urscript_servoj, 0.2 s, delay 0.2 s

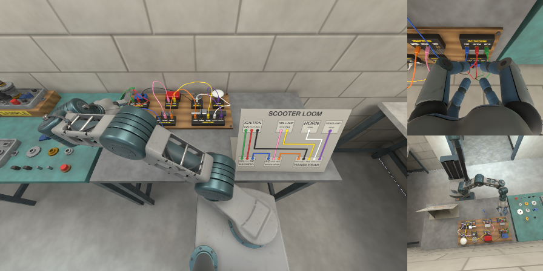R joints -53 -26 42 69 59 38 -18, 483 568 1009, 69 2 -73, 49 73 48, 37, tips 0 -28 157, 28 0 157, 0 28 158, -28 0 158. Torso joints 576. Base. Head 2 56. Camera 10 164 1535, 56 2 -83, 3 -100 0
servoj([-0.9283, -0.4581, 0.7381, 1.2099, 1.0254, 0.6690, -0.3150])
rq_move(196)
set_thumb([0.000, -0.028, 0.157])
set_index([0.028, 0.000, 0.157])
set_middle([0.000, 0.028, 0.158])
set_ring([-0.028, 0.000, 0.158])
set_torso([0.576])
set_base([0.000, 0.000, 0.0000])
set_head([0.0315, 0.9822])

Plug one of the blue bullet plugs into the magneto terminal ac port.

servoj([-0.8359, -0.4354, 0.8553, 1.1529, 0.7427, 0.5620, -0.3388])
rq_move(194)
set_thumb([0.000, -0.029, 0.157])
set_ring([-0.029, 0.000, 0.158])
set_base([0.000, 0.000, 0.0001])
